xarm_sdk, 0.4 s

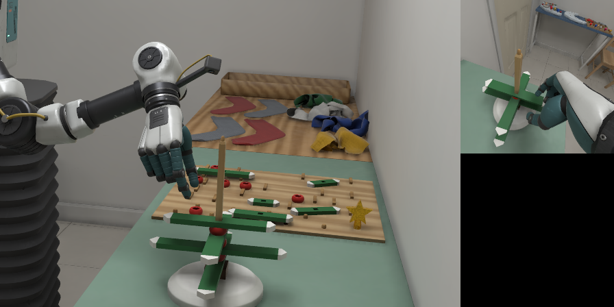R 527 -569 172, 38 -7 -92, -21 -98 -2, 24, tips 15 20 124, 15 74 125, 6 44 74, -10 41 66, -21 39 60. Base. Camera 538 -1584 513, 5 96 -27, 100 -4 5
arm.set_servo_cartesian([527.0, -569.3, 171.8, -178.9, -22.6, -12.7])
arm.set_gripper_position(210)
arm.move_thumb(15.1, 20.1, 124.4)
arm.move_index(15.3, 73.8, 125.4)
arm.move_middle(6.5, 43.7, 74.4)
arm.move_ring(-10.3, 40.6, 65.7)
arm.move_little(-21.2, 39.5, 59.7)
base.move(0.0, 0.0, 0.0)

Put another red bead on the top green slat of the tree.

arm.set_servo_cartesian([517.3, -474.9, 129.8, -179.3, -21.2, -14.3])
arm.set_gripper_position(209)
arm.move_thumb(15.0, 20.8, 124.7)
arm.move_index(15.3, 73.7, 125.3)
arm.move_middle(6.5, 43.8, 74.6)
arm.move_ring(-10.4, 40.6, 64.9)
arm.move_little(-20.9, 39.5, 59.9)
